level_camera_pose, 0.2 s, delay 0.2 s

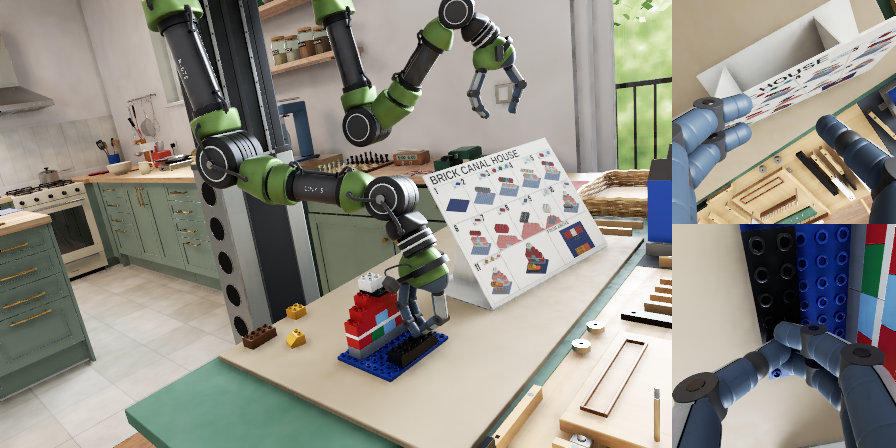R 81 410 771, -13 98 15, -65 -20 74, 0, tips 0 -4 142, 12 2 146, -12 4 145. L 354 91 1122, 0 100 0, 100 0 3, 46, tips 0 32 146, 12 -30 146, -12 -31 147. Base. Camera 467, -4 25 97, 99 17 0
R520602443487598515435480574000t500500500i500500500m500500500 L589523530500600500600500503046t500500500i500500500m500500500 B500500500

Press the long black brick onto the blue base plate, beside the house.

R519605444487598516436479574000t500497501i500501500m500501500 L588523531
